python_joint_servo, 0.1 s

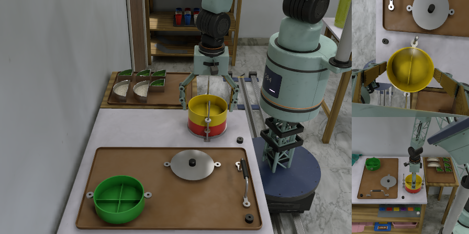R joints -17 35 135 0 10 -46, 545 157 91, 0 0 -100, 90 -44 0, 162. Torso joints 149. Base. Camera 1088 1148 867, -31 -75 -59, -92 38 0
arm.servo_j([-0.297, 0.611, 2.351, -0.003, 0.177, -0.810])
arm.gripper.move(0.162)
torso.move(0.149)
base.move(0.000, 0.000, 0.000)

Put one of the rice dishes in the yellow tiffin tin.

arm.servo_j([-0.296, 0.574, 2.347, -0.003, 0.218, -0.812])
